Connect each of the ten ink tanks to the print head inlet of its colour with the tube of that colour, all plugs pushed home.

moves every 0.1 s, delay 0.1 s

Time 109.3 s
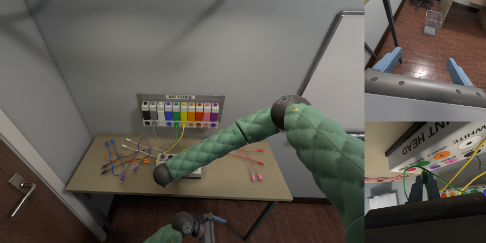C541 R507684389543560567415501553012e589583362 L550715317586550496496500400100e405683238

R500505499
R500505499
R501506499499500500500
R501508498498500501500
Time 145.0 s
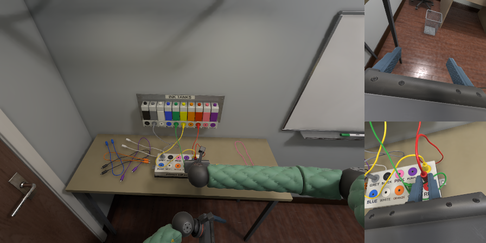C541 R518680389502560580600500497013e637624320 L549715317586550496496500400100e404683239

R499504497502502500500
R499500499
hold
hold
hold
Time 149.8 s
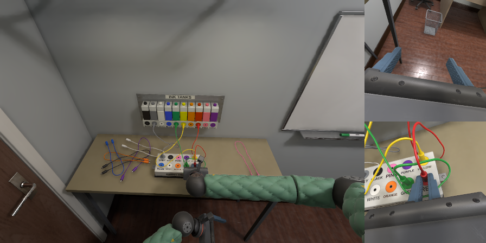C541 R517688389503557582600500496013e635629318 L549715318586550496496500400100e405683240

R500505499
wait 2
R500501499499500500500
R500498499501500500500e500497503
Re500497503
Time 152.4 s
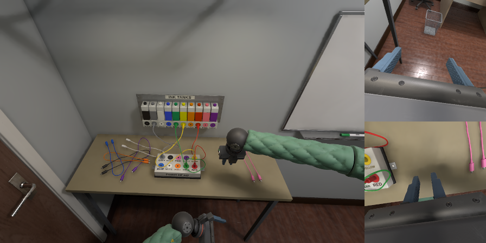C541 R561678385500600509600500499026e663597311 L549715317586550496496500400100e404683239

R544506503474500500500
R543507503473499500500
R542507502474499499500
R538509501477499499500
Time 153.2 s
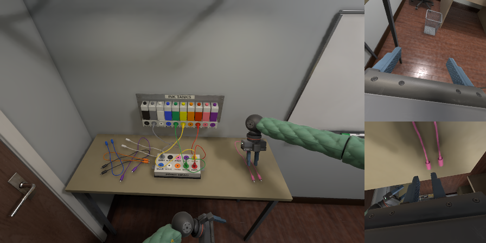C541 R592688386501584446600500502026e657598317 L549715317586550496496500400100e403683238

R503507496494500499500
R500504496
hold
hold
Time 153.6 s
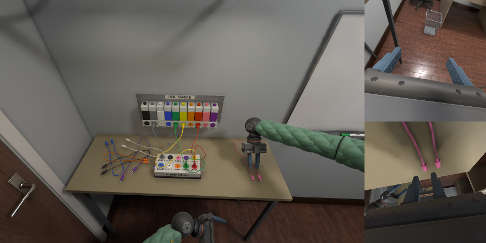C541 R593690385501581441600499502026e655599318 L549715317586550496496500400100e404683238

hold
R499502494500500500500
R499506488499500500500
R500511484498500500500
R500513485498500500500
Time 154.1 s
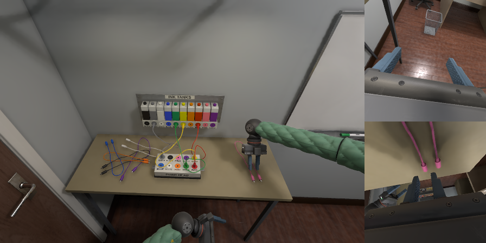C541 R593692383501580440600500502026e656600317 L549715317586550496496500400100e404683238

R499514488
R498513492499500500500
R499511494
R499508496
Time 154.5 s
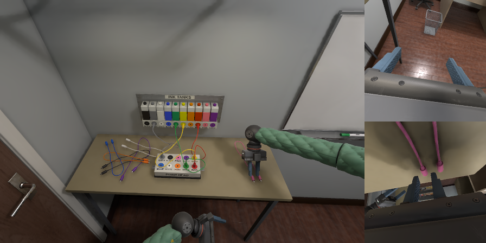C541 R593699379501579439600500502026e656603316 L549715317586550496496500400100e404683239

R499505497
R499502498
hold
R499499499
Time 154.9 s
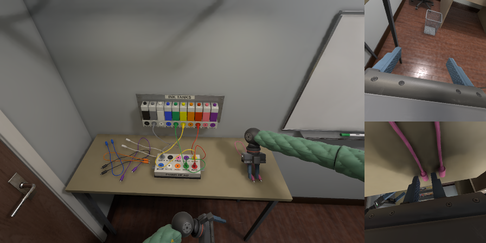C541 R593701378501579439600500502026e655604315 L549715317586550496496500400100e404683239

R499499499500500500474
hold
hold
hold
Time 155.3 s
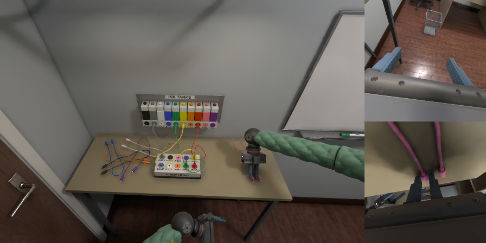C541 R593702378501579438600500502012e655604315 L549715317586550496496500400100e404683239

hold
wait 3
R498487500500498500500
R498476500500495500500e500489507
R497470501500489499500
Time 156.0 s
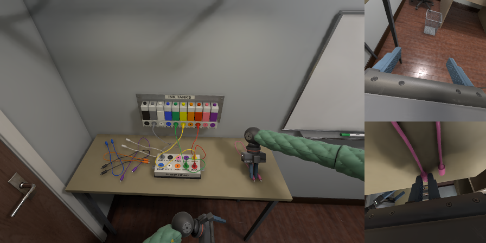C541 R592697378503579439600500505012e656602316 L549715317586550496496500400100e403683238

R496471502500482499500
R494471504500476500500
R494471506500474500500e490484519
R492473507500473500500e488475524
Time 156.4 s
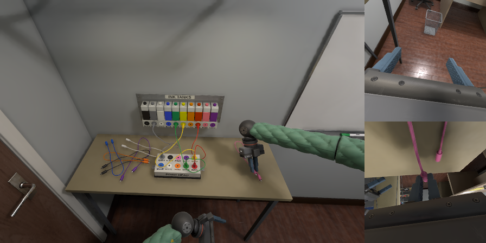C541 R591685380522579443593500536012e655595321 L549715317586550496496500400100e404683239

R490473508500473500500e485464530
R488474509500473500500e484463529
R487475510500473500500e483464527
R486477511500473500500e480469526
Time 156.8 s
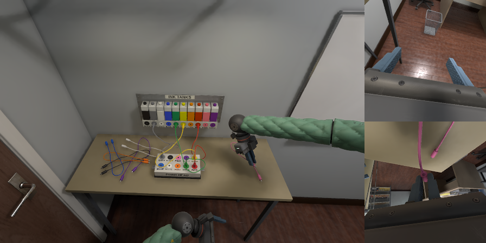C541 R587675384542579456572500570012e650580331 L549715317586550496496500400100e404683238

R484477512500473499500e481474522
R483479512500474500500e482484518
R482481513500474500500e483486516
R480483514500474500500
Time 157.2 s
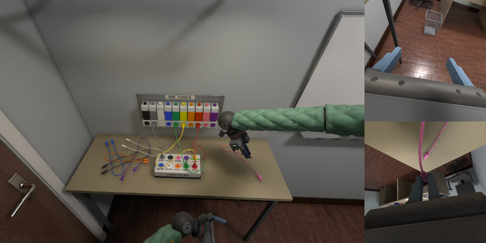C541 R580667390556579476539500592012e644570339 L549715317586550496496500400100e404683238

R478483515500473500500
R478486516500473500500
R477487516500473500500
R476488516500474501500e486487511
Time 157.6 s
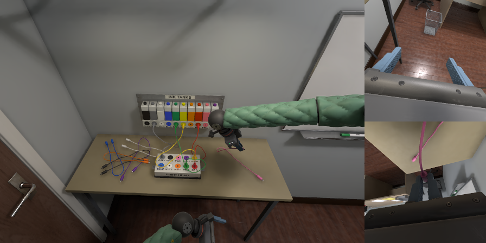C541 R571661397561579499500500600012e639564344 L549715317586550496496500400100e404683238

R474489516501474501500e486485511
R474491517501473500500
R474493517500473500500
R474494518500474500500e492500505
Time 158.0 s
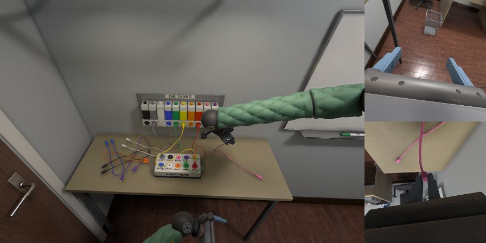C541 R561657404556579523462500592012e634557347 L549714317586550496496500400100e404683238

R473496518500474501500
R472498518500473501500
R473499517500473500500
R472500519500472500500
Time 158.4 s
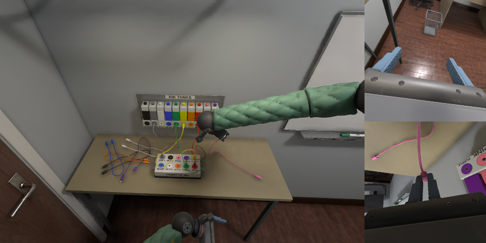C541 R549658412543580543429500570012e631557349 L549715317586550496496500400100e404683238

R474502519500473501500
R476504519499473501500
R477506520499473500500e493498504
R481507519500476500500e493498504
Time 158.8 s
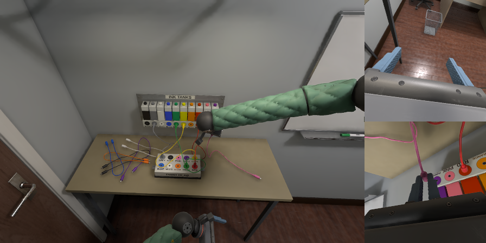C541 R539660421523581555407501537012e629555350 L549715317586550496496500400100e404683238

R485507518500478501500
R489506516500481501500
R493504512500485501500
R497503508500490500500
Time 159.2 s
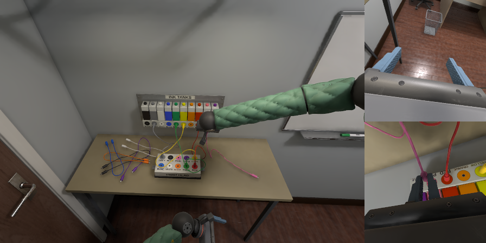C541 R535663428508581559401501512012e629554350 L549715317586550496496500400100e404683238

R498502505500494500500
R498500502500497500500
hold
hold
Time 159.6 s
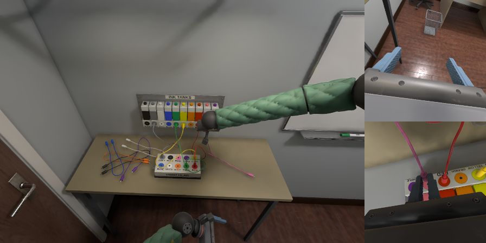C541 R534664430503581559400500504012e630554350 L549715317586550496496500400100e404683238

hold
hold
hold
R499498506501499500500
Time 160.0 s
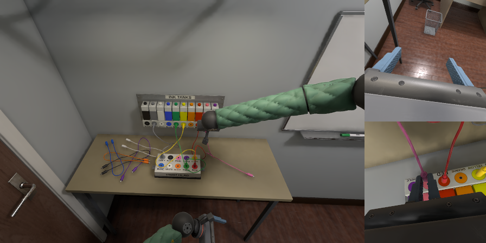C541 R534664430503581559400500504012e630554350 L549715317586550496496500400100e404683238

R499498512502498500500
R499498511
R499499506
R499498505501500500500
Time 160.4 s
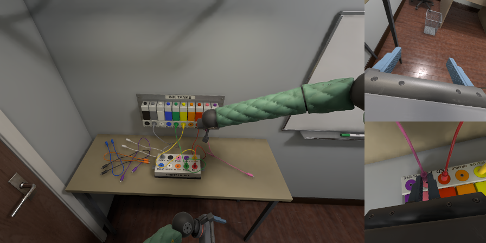C541 R534664434502580560400500503012e629555350 L549715317586550496496500400100e404683238

R499498506
R500498508502500500500
R501498510
R501499509502500499500
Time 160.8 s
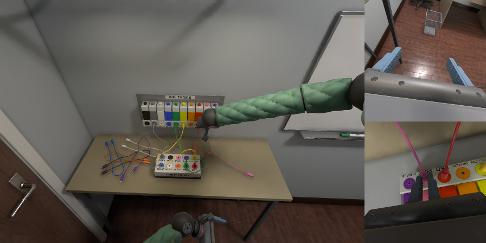C541 R534664437501579561400500502012e628555351 L549715317586550496496500400100e404683239

hold
hold
hold
R501499501501500500500
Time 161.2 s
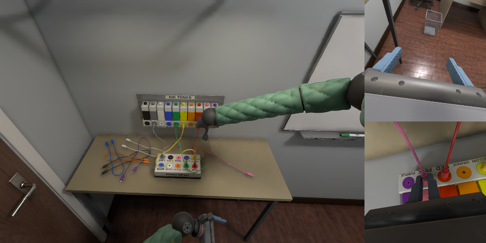C541 R534664438502579561400501502012e628555352 L549715317586550496496500400100e405683239

R500499498499500500514
hold
R500499498
hold
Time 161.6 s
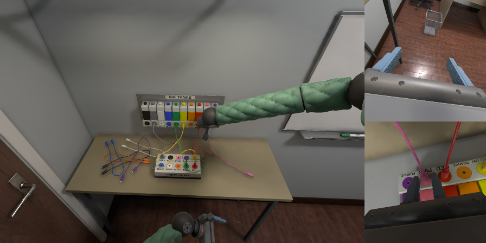C541 R534664437502580560400501502026e628555351 L549715317586550496496500400100e404683238

R500497496
R499493491
R499488486
R501483483500502500500
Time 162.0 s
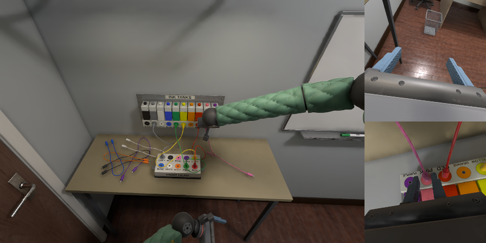C541 R535662434502579561400501502026e630554350 L549715316586550496496500400100e404683238

R506482481500505500500e506491496
R514488479500512500500e507497496
R520496477500519500500e506505497
R524504475500525500500e502510499
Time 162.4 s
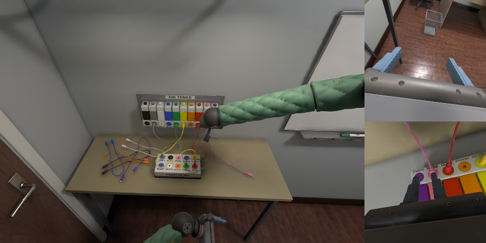C541 R540657426512579560402500519026e634552347 L549715317586550496496500400100e404683238

R526509476500527499500
R527511476500528499500
R526512476500528500500
R526513476500528500500
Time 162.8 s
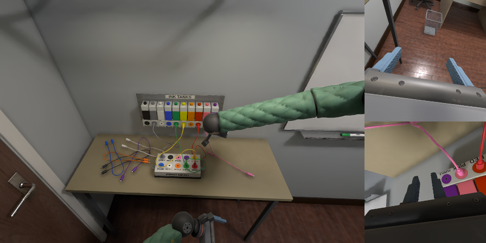C541 R552662416534579550417500556026e635557346 L549714317586550496496500400100e404683238

R525514476500528500500
R525514477500528500500e499519499
R524515477499527500500e498519499
R524515477499528500500e501520497
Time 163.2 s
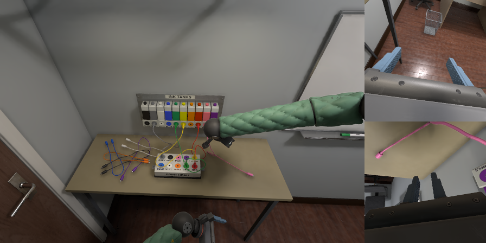C541 R563669407551580532447500585026e637565345 L549715317586550496496500400100e404683238

R524516477500528500500e503522495
R523516477500528500500e504522494
R522516477500527500500e505520493
R522518477500528500500
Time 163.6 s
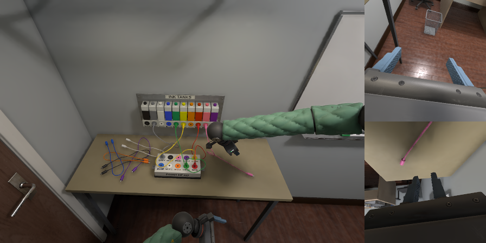C541 R573676397559580509485500599026e640573341 L549715317586550496496500400100e404683238

R520518479500528500500
R518519480500526500500
R514517484500522500500
R510516488500518500500
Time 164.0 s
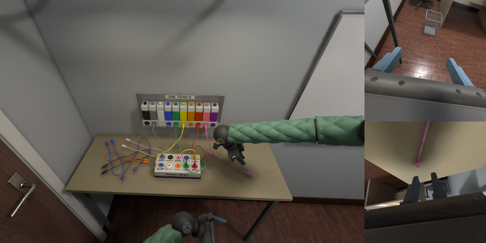C541 R581685389558580487523500597026e643581337 L549715317586550496496500400100e404683238

R507514491500515500500
R504509494500511500500
R502505497501507500500e497505501
R500502497
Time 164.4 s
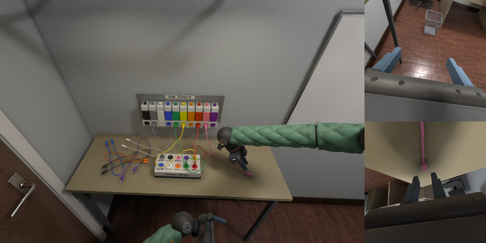C541 R584690387555580477539500592026e644585335 L549715317586550496496500400100e404683238

R499500498500501500500
R499498499
hold
R500499499
R504502497500501500500
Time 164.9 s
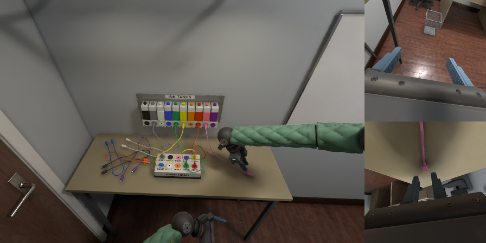C541 R584690387554580476540500591026e644585335 L549715317586550496496500400100e404683238

R509506495500503499500
R512510494500504499500
R511512494499504499500
R509513494499504498500
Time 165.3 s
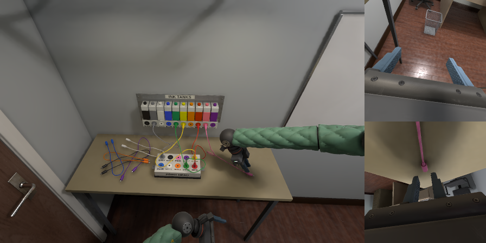C541 R588694385554580474544500590026e646588333 L549715317586550496496500400100e404683238

R506513495500503498500
R503511497
R501508498
R500504499500500500500
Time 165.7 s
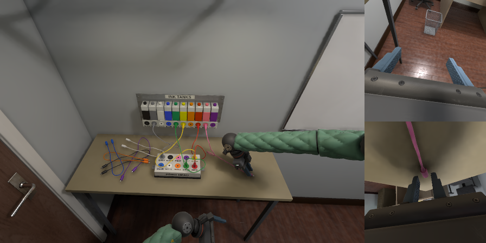C541 R591700384554579471547499588026e645591332 L549715317586550496496500400100e404683238

R500502499
hold
hold
R499498499500500500474
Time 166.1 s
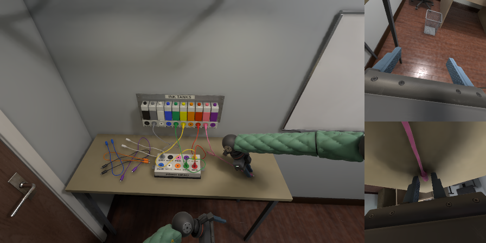C541 R591701384554579471547500588026e645591332 L549715317586550496496500400100e404683238

hold
hold
hold
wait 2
R497487500500501500500e497495504
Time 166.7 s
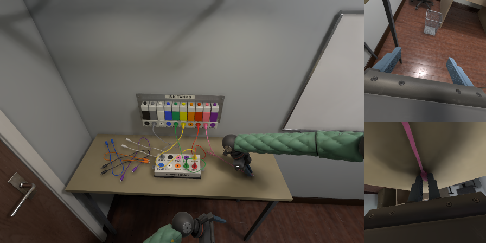C541 R591701384554579471547500588012e645591332 L549715317586550496496500400100e404683238

R493475501500503501500e499488505
R486464505501508502500e500488504
R480460506502513503500e499492504
R473456509503517504500e496493506
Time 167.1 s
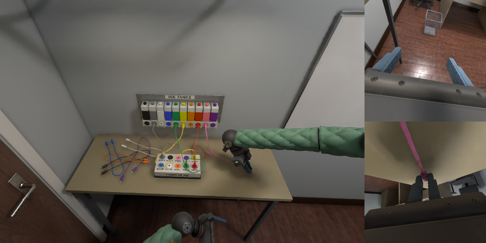C541 R587690385550580468555500584012e646586333 L549715317586550496496500400100e404683238

R467456511504519505500e495492507
R462459513506519506500
R459461514508520507500
R456463515509520507500
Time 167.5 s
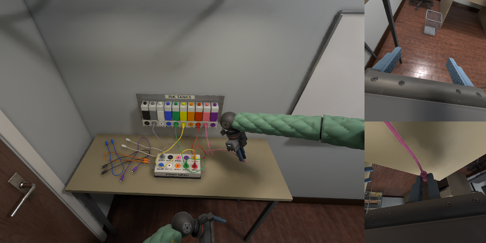C541 R573673391534586462575499566012e645582335 L549715317586550496496500400100e404683238

R455466515511519507500e491496508
R452468515513520507500e490496509
R453472514514519507500e490499508
R452475512515518507500e489501508
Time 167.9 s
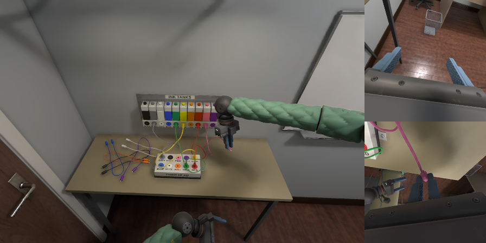C541 R554659397515595471591499541012e643581337 L549715317586550496496500400100e404683238

R450477511517518506500e488500509
R449481509518519505500
R449485507519518503500
R449490503520518502500
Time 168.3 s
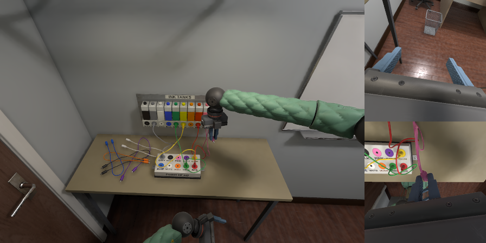C541 R533651402502600493599499515012e638581341 L549715317586550496496500400100e404683238

R451495499521517501500
R455500494522517500500e474509514
R457504490523516499500e470510515
R462509485522516497500
